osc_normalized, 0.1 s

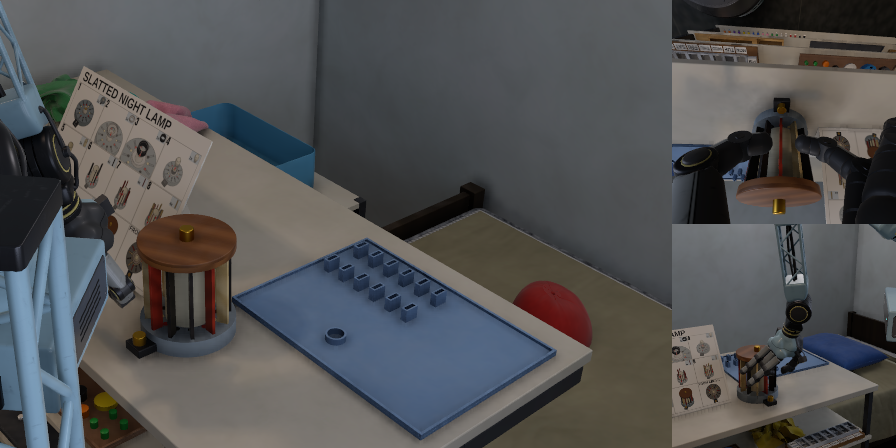R 515 -23 142, 30 -25 -92, 69 72 3, 27, tips 0 -26 158, 30 125 157, 0 24 161, -30 121 160. Base. Camera -799 -397 1053, 86 2 -51, 5 -100 5

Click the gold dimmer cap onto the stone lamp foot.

[-0.011, 0.012, 0.040, 0.000, 0.000, 0.000, 0.64, 0.000, 0.000, 0.000, 0.000, 0.000, 0.000, 0.000, 0.000, 0.000, 0.000, -0.009, 0.007, 0.000, 0.000, 0.000]
